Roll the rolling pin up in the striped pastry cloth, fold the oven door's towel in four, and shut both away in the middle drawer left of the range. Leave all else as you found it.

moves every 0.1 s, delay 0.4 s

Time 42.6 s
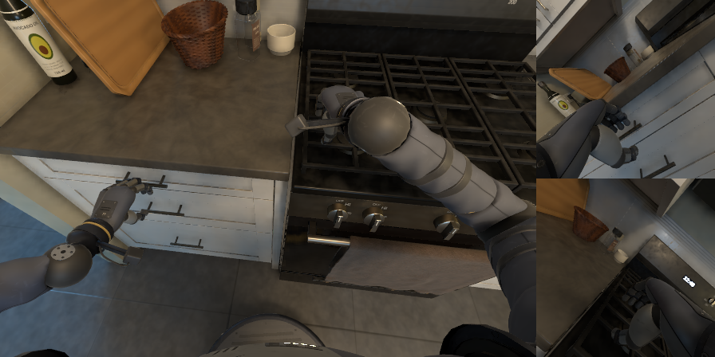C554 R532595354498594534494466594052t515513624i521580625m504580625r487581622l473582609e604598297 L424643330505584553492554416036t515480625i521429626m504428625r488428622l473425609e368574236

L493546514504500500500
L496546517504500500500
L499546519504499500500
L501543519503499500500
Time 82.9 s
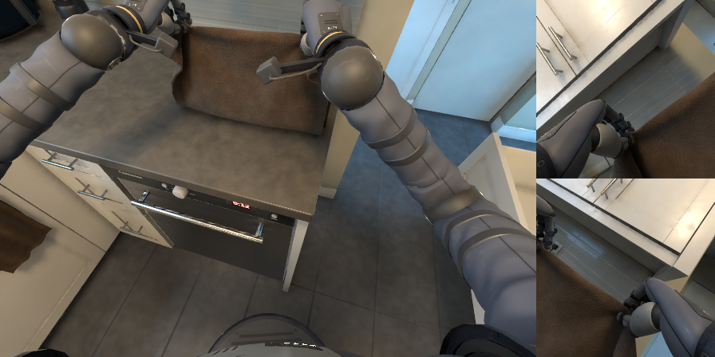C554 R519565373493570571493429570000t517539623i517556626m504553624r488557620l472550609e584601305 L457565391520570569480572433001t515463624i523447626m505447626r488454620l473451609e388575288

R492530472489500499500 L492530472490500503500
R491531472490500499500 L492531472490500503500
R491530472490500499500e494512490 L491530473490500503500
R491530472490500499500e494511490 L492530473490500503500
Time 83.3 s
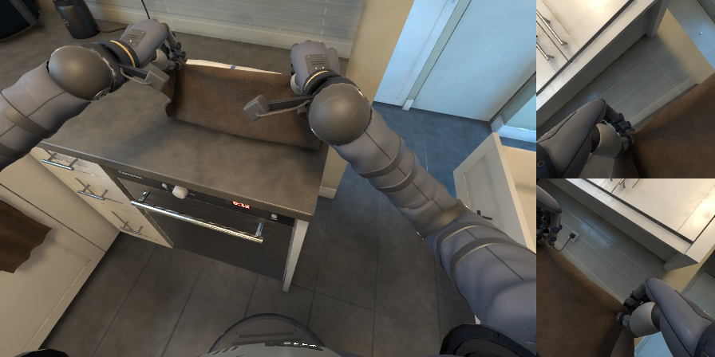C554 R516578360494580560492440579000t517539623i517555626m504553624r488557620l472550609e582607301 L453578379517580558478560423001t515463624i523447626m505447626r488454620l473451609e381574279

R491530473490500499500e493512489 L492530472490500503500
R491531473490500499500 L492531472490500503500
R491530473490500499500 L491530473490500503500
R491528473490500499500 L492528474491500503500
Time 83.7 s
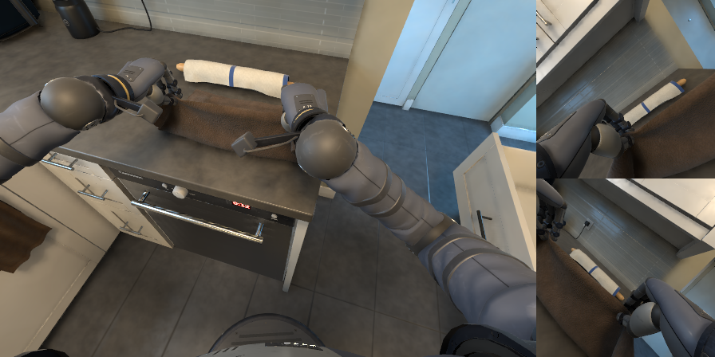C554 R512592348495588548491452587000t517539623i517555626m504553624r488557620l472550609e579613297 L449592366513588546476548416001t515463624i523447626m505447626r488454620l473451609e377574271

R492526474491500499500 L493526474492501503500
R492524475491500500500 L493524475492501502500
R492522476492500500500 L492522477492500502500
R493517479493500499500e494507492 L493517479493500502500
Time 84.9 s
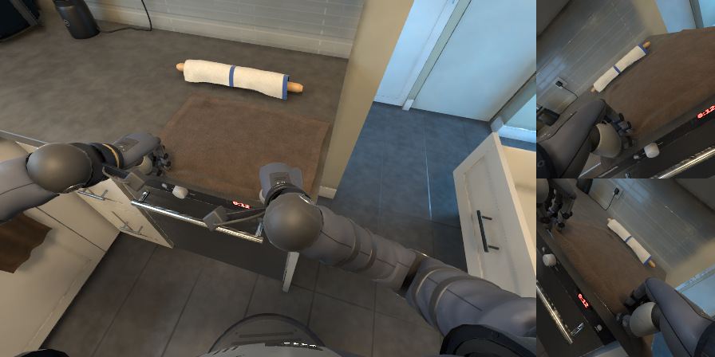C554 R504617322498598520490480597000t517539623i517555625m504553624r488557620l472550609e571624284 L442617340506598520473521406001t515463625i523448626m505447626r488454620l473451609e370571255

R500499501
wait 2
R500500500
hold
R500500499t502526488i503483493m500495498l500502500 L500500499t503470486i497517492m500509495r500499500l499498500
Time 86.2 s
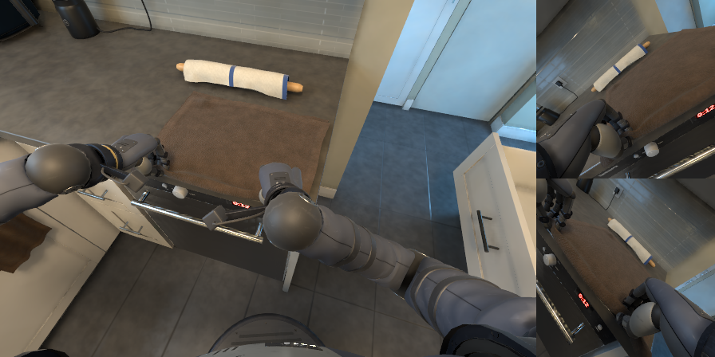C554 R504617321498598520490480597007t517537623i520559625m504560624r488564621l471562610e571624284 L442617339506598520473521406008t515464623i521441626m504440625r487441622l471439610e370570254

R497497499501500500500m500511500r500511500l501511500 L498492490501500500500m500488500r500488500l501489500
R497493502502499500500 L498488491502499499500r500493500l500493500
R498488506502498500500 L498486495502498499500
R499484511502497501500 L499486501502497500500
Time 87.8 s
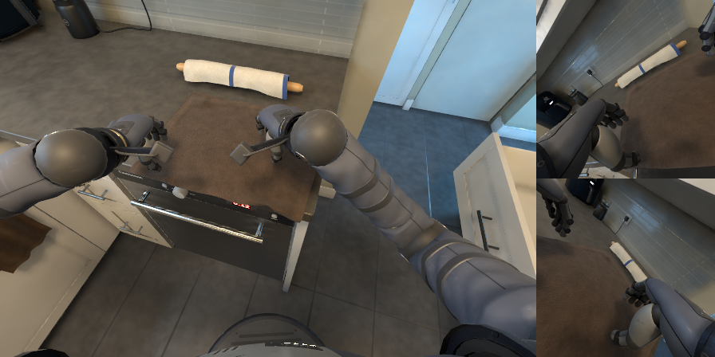C554 R503602352490596525463473589057t515511625i521583625m504583625r488583622l472585609e577611298 L445604342498596527509528404057t515489625i521417625m504417625r488417622l472415610e377577271

R489501529500493500500 L523499488499487498500e528491535
R488503526499493499500 L523501492499488498500e521456540
R487504526498493499500 L522502499499487498500e522437541
R485505526498493499500e489480516 L522503504498486497500e529443535
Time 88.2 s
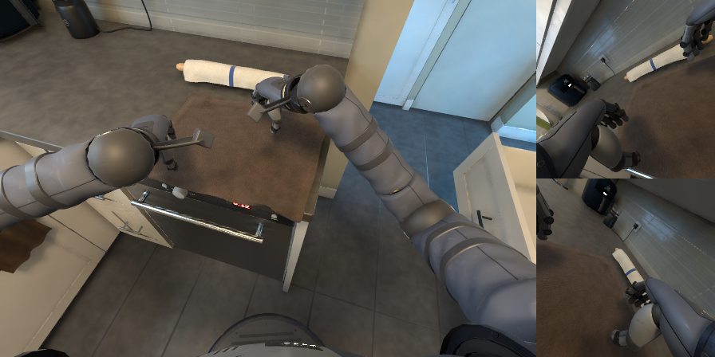C554 R500602372486597522449474582057t515511625i521583625m504583625r488583622l472585609e575605305 L454603339494596526533526409057t515489625i521417625m504417625r488417622l472415610e391584286

R485507527497493498500e489474518 L523505505497486495500e533460528
R486509527496493496500e482474517 L523508505496487494500e531476521
R488514521493495494500 L517514504493490493500e518489511
R491518513492497492500 L509518503490494491500e505496503
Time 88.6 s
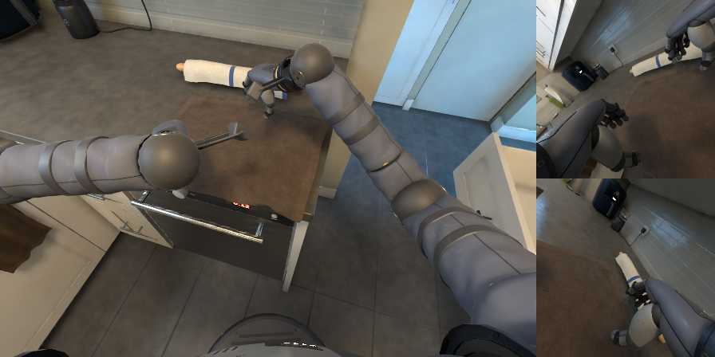C554 R495603383486597518440477577057t515511625i521583625m504583625r488583622l472585609e570598311 L464603337493597524550524417057t515489625i521417625m504417625r488417622l472415610e402563303

R495512506495498494500 L503513501e497499499
L501504500498500498500e498501499
R500498500500500500500 Le499497500
L502500499500500500500
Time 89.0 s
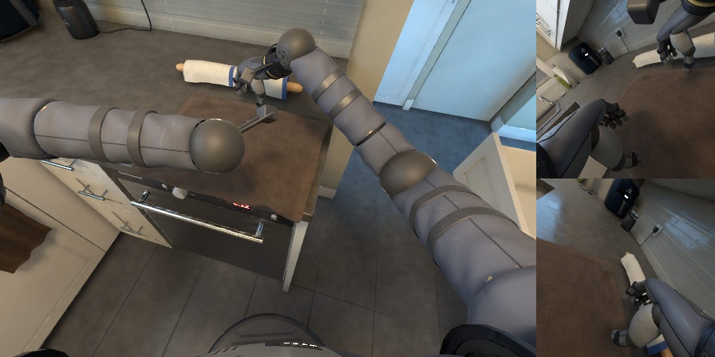C554 R489609393491599508432488572057t515511625i521583625m504583625r488583622l472585609e560588317 L472609339498599515566513426057t515489625i521417625m504417625r488417622l472415610e410557308

hold
hold
hold
L499500499
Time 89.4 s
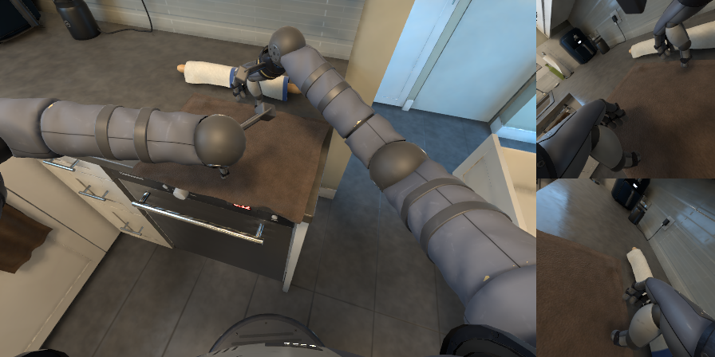C554 R488611394495600505431493572057t515511625i521583625m504583625r488583622l472585609e559587318 L473611339502599511567507426057t515489625i521417625m504417625r488417622l472415610e410557309

hold
hold
hold
R502508498498500498500 L501508499498500498500e500497500
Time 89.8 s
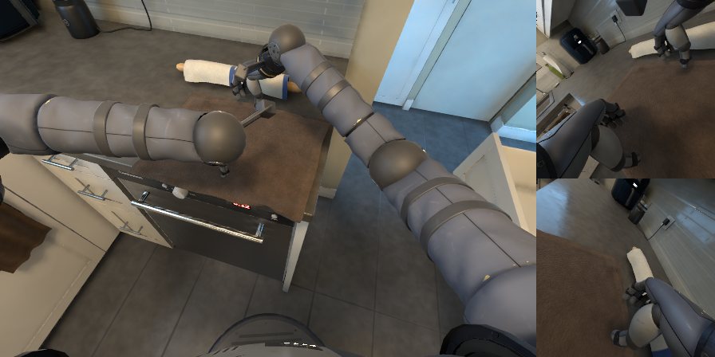C554 R488610394495600505431493572057t515511625i521583625m504583625r488583622l472585609e559586318 L473610339502599511567507426057t515489625i521417625m504417625r488417622l472415610e410556308

R504515497496500496500 L503516497496501497500e500496500
R504516497496500496500 L504517497496501497500e500500500
R503513498497500497500 L503514498497500497500
R502512499 L502511498498500498500
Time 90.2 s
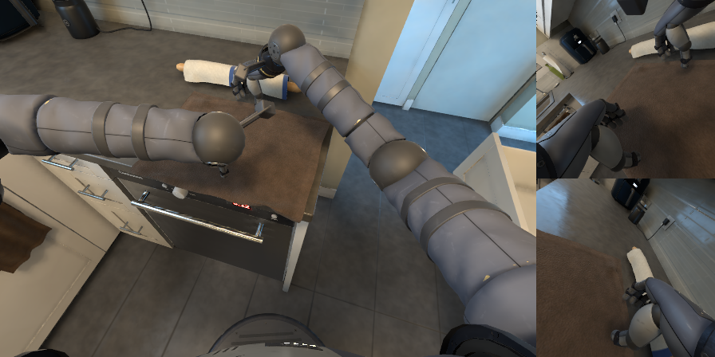C554 R489611393496600504431495572057t515511625i521583625m504583625r488583622l472585609e559586318 L473611339503599510567506426057t515489625i521417625m504417625r488417622l472415610e409555308

R501508500 L501508499499500499500
R501505499
Lt500501500
Rt501500500
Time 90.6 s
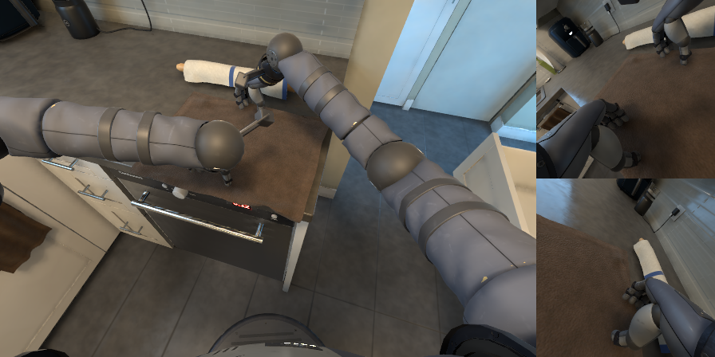C554 R490618392501600499431501572057t515511625i521583625m504583625r488583622l472585609e558587318 L474618338507600506567500425057t515489625i521417625m504417625r488417622l472415610e409557308

Rm501499501
hold
Rt501505500i500495500m500496501r500496500l500497500 Lt500496500i500504500m500504501r500504500l500502499
Rm500495500r500495500l500496500 L500504500t500495500i500505500r500505500l500503499
R500505500t500505500i500495500m500495500r500495500l500496500 Li500505500m500505500r500505500l500504500
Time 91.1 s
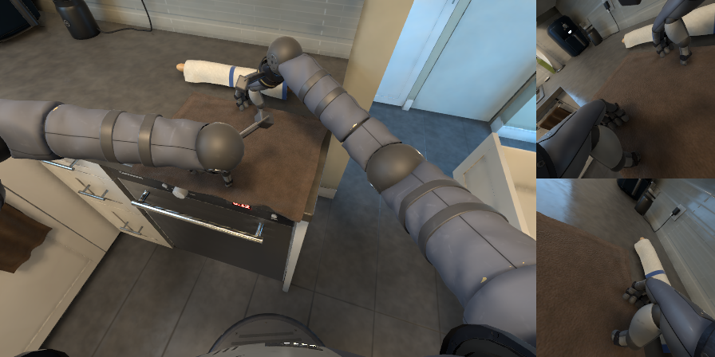C554 R490618393500600500431500572057t515511624i521583625m504583625r488583622l472585609e558588318 L474618338507600506567500426057t515489624i521417625m504417625r488416622l472415610e409558308

Rt500504500i500495500m500495500r500495500l500496500 Lt500496500i500505500m500505500r500505500l500506500
Rt500504500i500495500m500495500r500495500l500496500 Lt500496500i500505500m500505500r500505500l500506500
R501505501t500504500i500495500m500495500r500495500l500496500 Lt500496500i500505500m500504500r500505500l500505500
Rt500505500i500495500m500495500r500494500l500496500 Lt500496500i500505500m500504501r500505500l500505500
Ri500495500m500495500r500494500l500496500 Lt500495500i500505500m500504501r500505500l500505500
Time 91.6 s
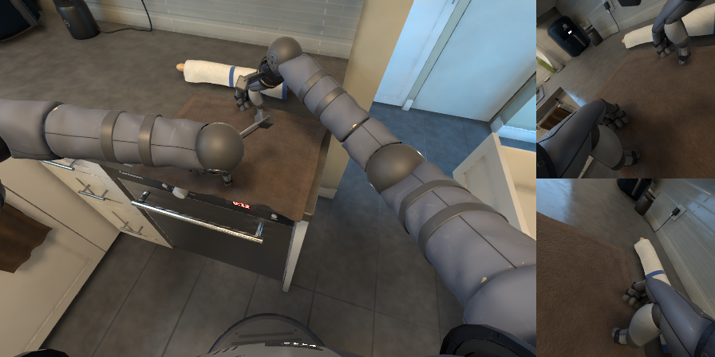C554 R490618393500600500431500572049t515514625i521579625m504578625r488578622l472580609e558588318 L474619338507600506567500425049t515485625i521422625m504421625r488422622l473420609e409558308

R501506500t500505500i500495500m500495500r500494500l500496500 Li500506500m500504501r500506500l500505500
Rt500506500i500495500m500495500r500494500l500496500 Lt500495500i500506500m500505500r500506500l500505500
R501505500i500495500m500496500r500494500l500495500 L500505500t499495500i500506500m500505500r500506500l500505500
Rt500507500i500495500m500496501r500494500l500495500 Lt499494500i500506500m500504501r500506500l500505500
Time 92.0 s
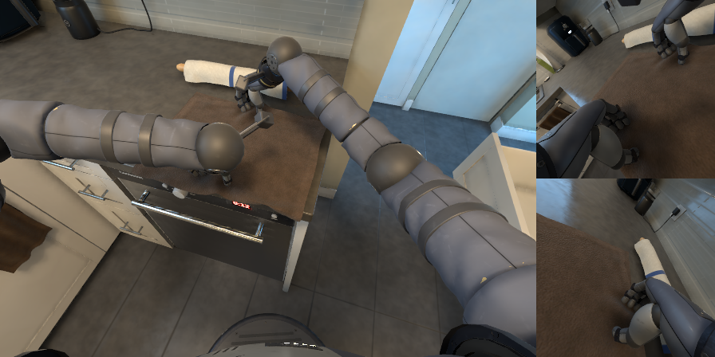C554 R490618393500600500431500572041t515517625i521573625m504573625r488570622l472575609e558588318 L475619338507600506567500425041t515483625i521427626m504427625r488427622l473427609e409558308

Rt500507500i500495500m500496501r500494500l500495500 L500504500t500494500i500507500m500504501r500506500l500505500
Rt500507499i500495500m500495500r500494500l500494500 Lt500493499i500507499m500504500r500506499l500505500
R501506501t500508499i500494500m500495500r500494500l500494500 Lt500493499i499508499m500505500r500506499l500505500
Rt500508499i500494500m500495500r500494499l500494500 Lt500493499i499507499m500504500r500506500l500505500
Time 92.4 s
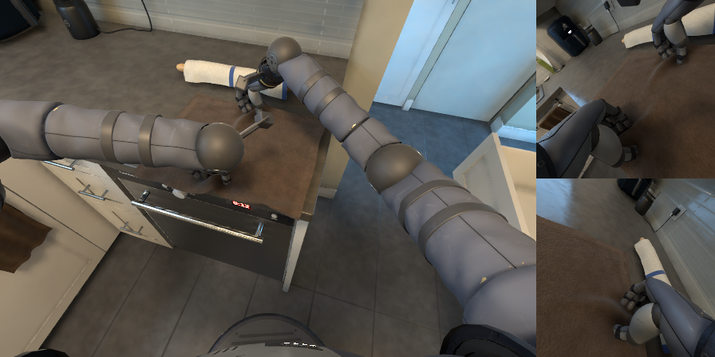C554 R490618393500600500431500572032t515520625i521568625m504567625r488563622l472569609e558588318 L475619338507600506567500425031t515479625i521433626m504433625r488434622l473433609e409558309

Ri500494500m500495500r500494499l500494500 Li500506500m500504501r500505500l500505500
Rt500507500i500494500m500495500r500495500l500494500 Lt500495500i500506500m500504501r500505500l500505500
R502506501i500493499m500495500r500495500l500494500 Lt499495500i500507499m500504500r500506500l500505500
Rt500502499i500492499m500495500r500495500l501494500 Lt499495500i500508499m500505500r500506500l500505500
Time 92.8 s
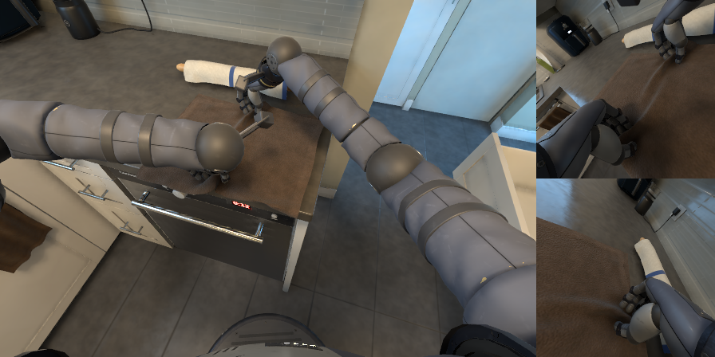C554 R490618393500600500431500572020t515526625i521562626m504561625r488555622l472561609e558588318 L475619338507600506567499425018t515472624i521439626m504439625r488441622l473440609e409558308

Rt500502499i500492499m500495500l501494500 Lt499493500i500508499m500505500r500506499l500505500
Ri499493499m500496500l500495500 Lt499492499i499508498m500504500r500506499l500505500
Ri499499499m500496500 L500505500t499497499i499508498m500505500
Rm500495500 Li499504499m500505500
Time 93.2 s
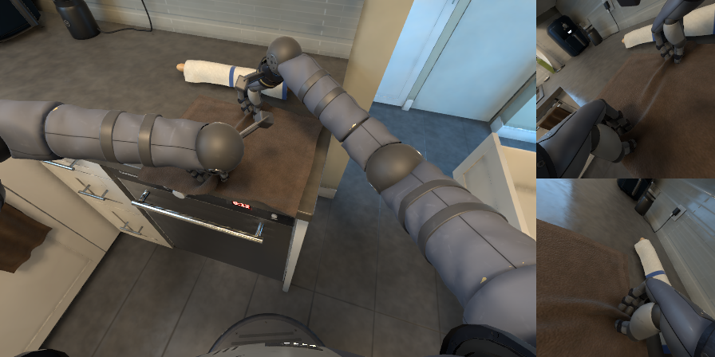C554 R490618393500600500431500572013t515527625i522557626m504555625r488549622l472554610e558588318 L475619338507600506567500425011t516469625i522444626m504444625r487447622l472446609e409558309

Ri500500499m500495500 Lt500492499m500501500
Rt501512498i500494499m500499499 Lt501480495i499509497m500502498
Rt502524493i499487496m500497497 Lt502468488i498516493m500506496
Rt503535487i498481493m501494496 L500504500t504461482i498521490m501510495
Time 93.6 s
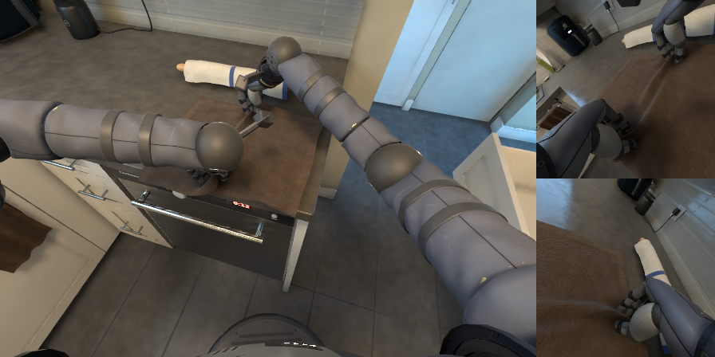C554 R490618393500600500431500572011t515526625i521554626m504550625r488547622l472549610e558588318 L475618339507600506567500426008t516471625i521447626m504447626r487452622l472451609e409558308

Rt504536485i498481491m501492496
Lm501509496
Rt503534485i496483492m500491496 Lt504464483
Ri497482492
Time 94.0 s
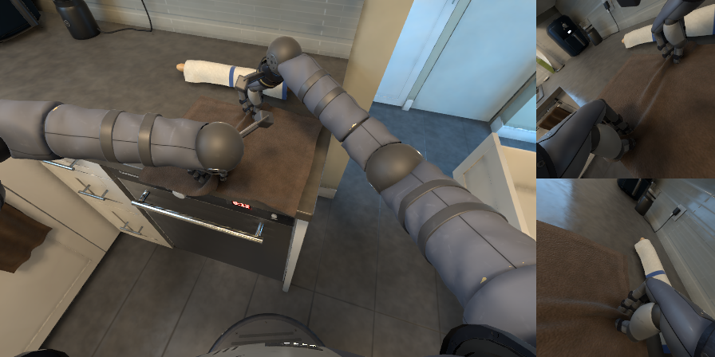C554 R490618393500600500431500572004t516531624i522551625m504549625r488547622l472549610e558588318 L475618339507600506567499425004t514466625i517447626m504447625r487452622l472451609e409558309

Rt504534485m501490495
Rt504535485i498481491
Rm501490495
hold
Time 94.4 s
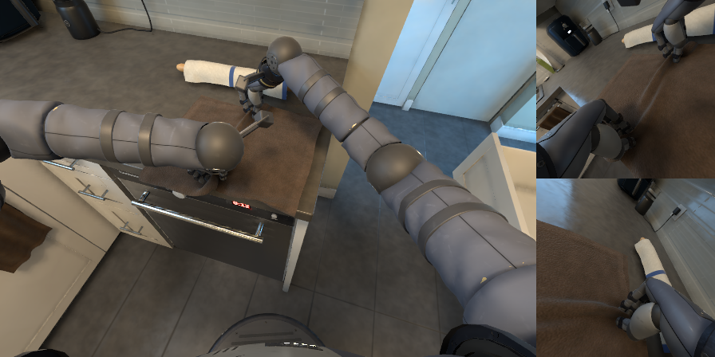C554 R490618392500600500431500572002t515532624i520550625m503549625r488547622l472549610e558588318 L475618339507600506567499425004t516466625i521447626m504447625r487451622l472451609e409558309

R501502501501500501500m500489495 L500500500500500502500
R502493501503500503500 L501491500501500506500e512483507
R502484500506500506500t504536484i497481491 L502482500503500509500e521471509
R502476499508500508500m503489495 L502475499505499511500i498522490m501510495e521464508
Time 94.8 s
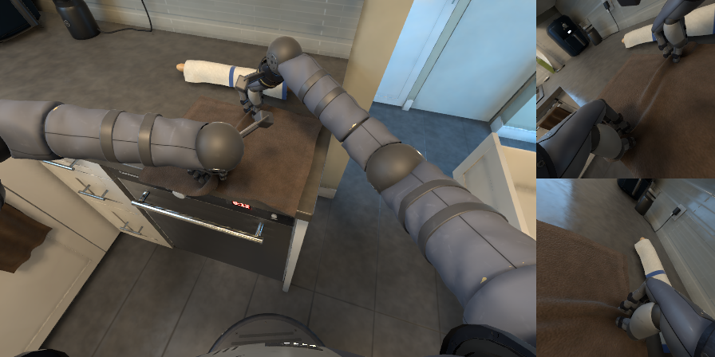C554 R490618393500600500431500572002t515532624i522550625m504549625r488547622l472549610e558588318 L475618339507600506567499425004t516466625i521447626m504447625r487451622l472451609e409558309

R503472498509500508500 L502472497506499511500e524462506
R502470498509501508500i498480490 L501471497507500511500e525458503
R502468499510501509500 L500470499508501510500e524454499
R504468498510502509500 L499469499509501509500e522456495
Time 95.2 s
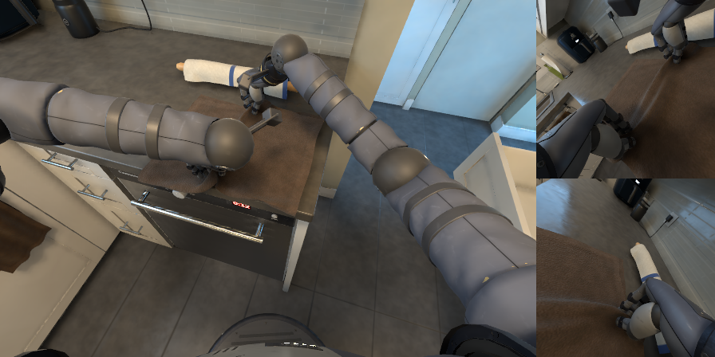C554 R490612392493599507431490572002t515533625i521550625m502549626r488547622l472549610e563590316 L475611338496599510567510426004t516465625i521447626m504447626r487451622l472451609e416547311

R506467497510503509500 L498467500510502509500e515465493
R507467496510503509500 L496467500510503509500e508473492
R508467495510505508500 L493467502510505508500e500476490
R510469492509507506500 L489469505509507507500e491479488
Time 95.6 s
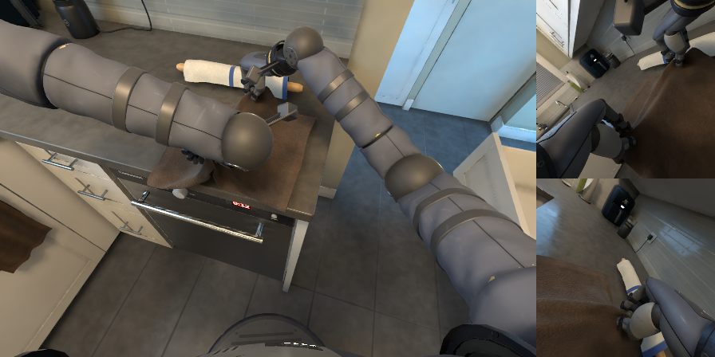C554 R491599392480596521435471570001t515533624i521550626m502549626r488547622l472549610e569593314 L474599338481596522563529428004t517465625i522446627m505446626r487451622l472451609e426528311

R512470490508509505500 L487471507508509505500e483479485
R514473487506511505500 L485472509507511504500e477480481
R518474483506513504500 L485474511506512504500t502466484
R520477479505515503500 L486477513505513503500
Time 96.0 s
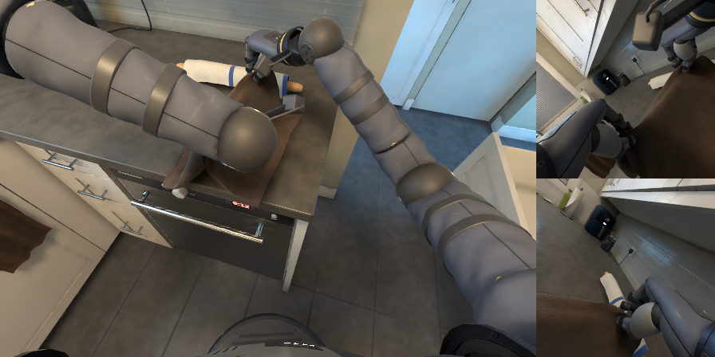C554 R495584390472589537444454569001t515534624i522551626m502549627r488547622l472549610e574595312 L471584340472589537553546429003t517464624i522446627m505446626r487451622l472451609e426517306

R523480475504516502500 L490480514505515502500
R525484471503516501500 L494484513504516501500
R527487468503516501500 L499486512503516501500
R529488465502517500500 L505487511503515501500e480499484
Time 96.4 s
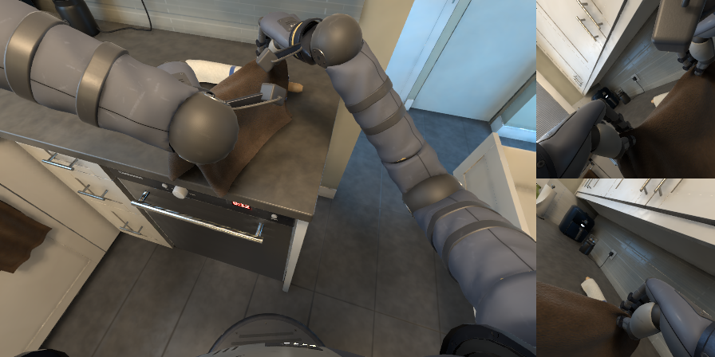C554 R502573384474583550461444573001t515534624i522551626m501550627r488547622l472549610e577598310 L465573345475583549537555426003t518463624i522445627m505446626r487452622l472451609e415511298

R531490462501517500500 L510489510503515501500e485499487
R532491460501516500500 L514491510502515500500e488502491
R526493467501513499500 L512493507501512500500e490503494
R513497483 L506496503501506500500e495502497
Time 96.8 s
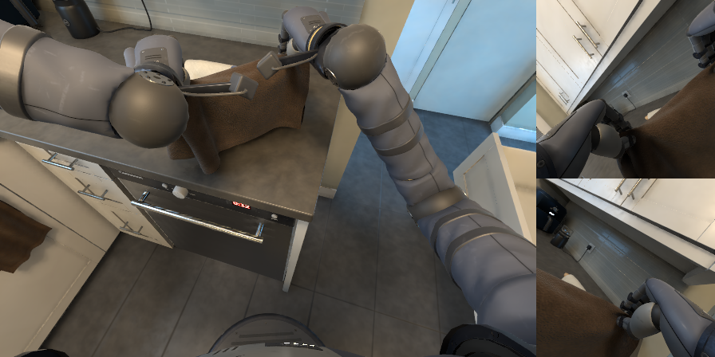C554 R515566371486580558481440578001t514534624i522551626m501550627r488547622l472549610e580601307 L465566351486580558518559422003t518463624i522445627m505446626r487452622l472451609e403510289

R504500496499502499500 Le498501499
hold
hold
hold
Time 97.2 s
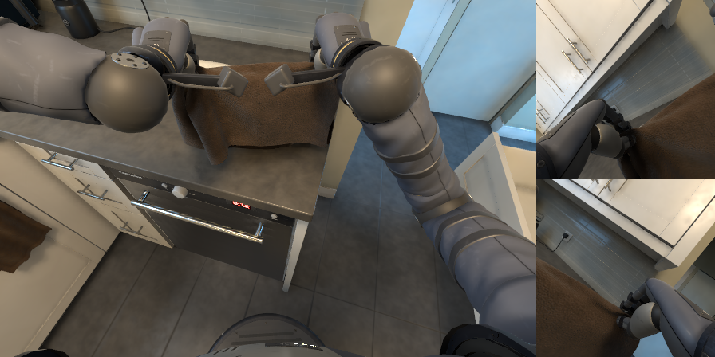C554 R525563358496579562495438578001t514534624i522551626m501550627r488547622l472549610e581601307 L470563354496579561505561421003t519463624i522445627m505446626r487452622l472451609e400510287

hold
hold
hold
hold
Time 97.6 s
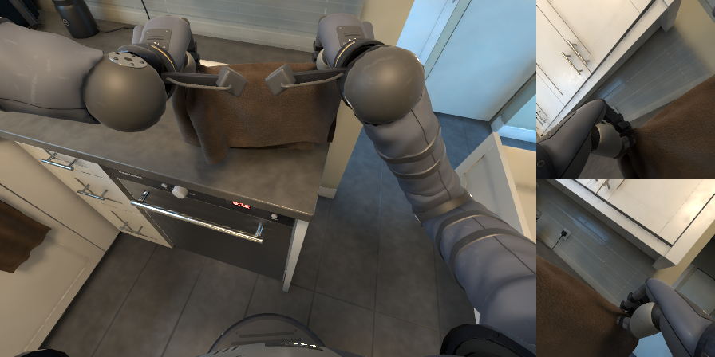C554 R526563358496579561496439579001t514534624i522551626m501550627r488547622l472549610e581601307 L470563354496579561504561421003t519463624i522445627m505446626r487452622l472451609e399510286

hold
hold
hold
hold
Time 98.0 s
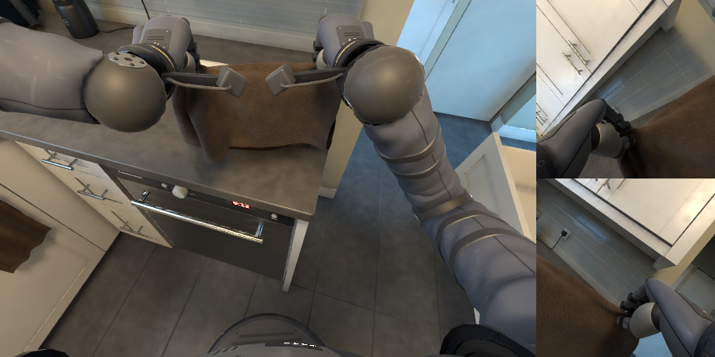C554 R526563358497579561496439579001t514534624i522551626m501550627r488547622l472549610e581601307 L470563354496579561504561421003t519463624i522445627m505446626r487452622l472451609e399510286

hold
hold
hold
hold
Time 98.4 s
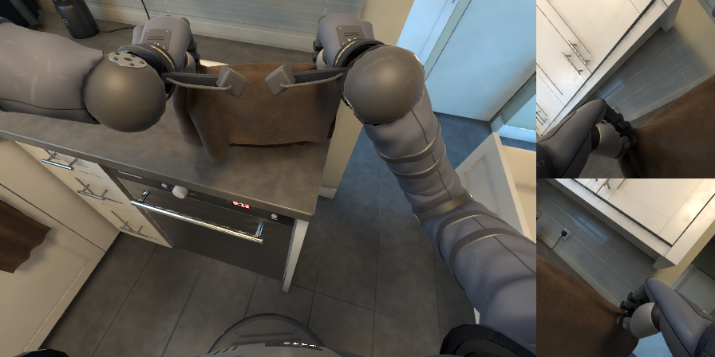C554 R526563358497579561496439579001t514534624i522551626m501550627r488547622l472549610e581601307 L470563354496579561504561421003t519463624i522445627m505446626r487452622l472451609e399510286

hold
hold
hold
hold
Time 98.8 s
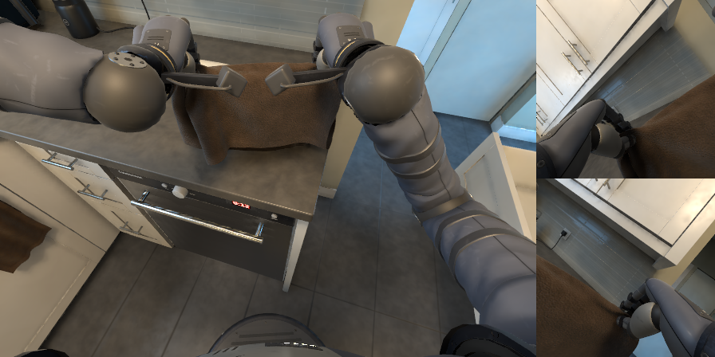C554 R526563358497579561496439579001t514534624i522551626m501550627r488547622l472549610e581601307 L470563354496579561504561421003t519463624i522445627m505446626r487452622l472451609e399510286

hold
hold
hold
hold
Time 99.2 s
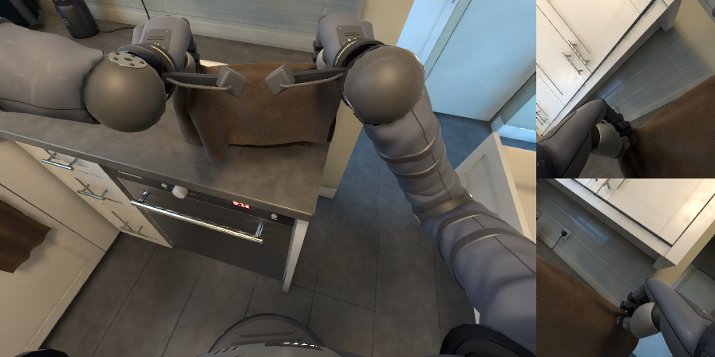C554 R526563358497579561496439579001t514534624i522551626m501550627r488547622l472549610e581601307 L470563354496579561504561421003t519463624i522445627m505446626r487452622l472451609e399510286

hold
hold
hold
hold
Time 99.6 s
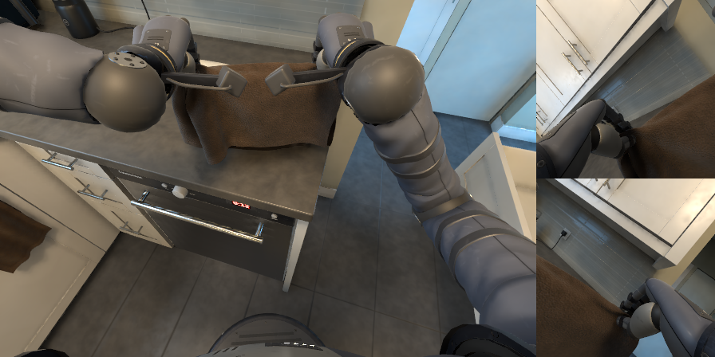C554 R526563358497579561496439579001t514534624i522551626m501550627r488547622l472549610e581601307 L470563354496579561504561421003t519463624i522445627m505446626r487452622l472451609e399510286

hold
hold
hold
hold
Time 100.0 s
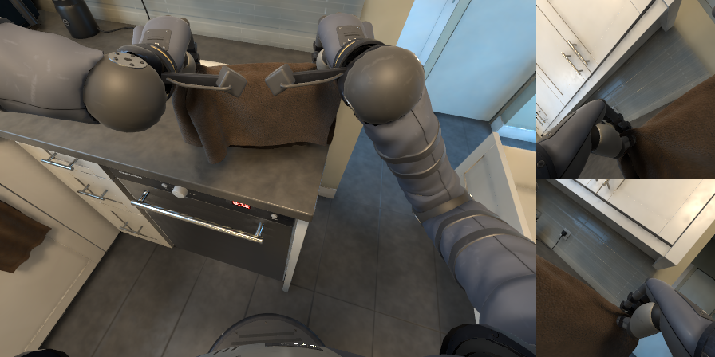C554 R526563358497579561496439579001t514534624i522551626m501550627r488547622l472549610e581601307 L470563354496579561504561421003t519463624i522445627m505446626r487452622l472451609e399510286

hold
hold
hold
hold
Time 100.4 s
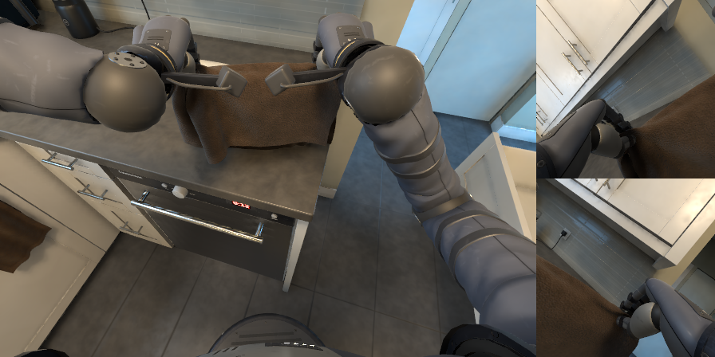C554 R526563358497579561496439579001t514534624i522551626m501550627r488547622l472549610e581601307 L470563354496579561504561421003t519463624i522445627m505446626r487452622l472451609e399510286

hold
hold
B498500496
B495500487
